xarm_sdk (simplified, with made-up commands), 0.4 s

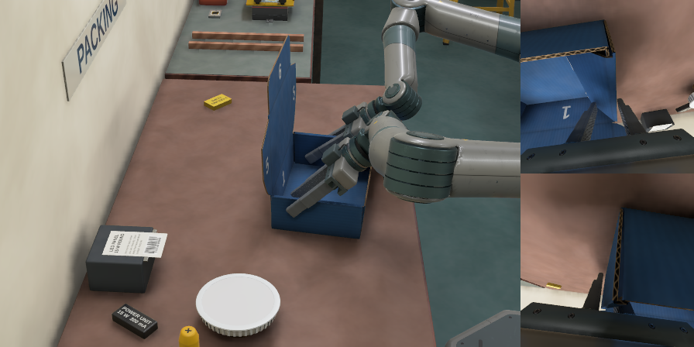R 657 -91 31, 77 0 -64, 0 100 -1, 20. L 654 167 66, 68 0 -73, -1 100 -1, 49. Base. Camera 438 1560 1041, 17 -82 -54, -98 -21 0
right.set_servo_cartesian([657.1, -90.5, 30.8, -179.4, 50.1, -179.4])
right.set_gripper_position(132)
left.set_servo_cartesian([654.0, 167.2, 65.8, -179.3, 43.0, -178.8])
left.set_gripper_position(325)
base.move(0.0, 0.0, 0.0)

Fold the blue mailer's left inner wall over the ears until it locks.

right.set_servo_cartesian([656.5, -92.7, 30.9, -179.4, 50.1, -179.4])
left.set_servo_cartesian([653.9, 167.4, 63.1, -179.5, 42.6, -178.9])
base.move(-0.1, 0.1, 0.0)
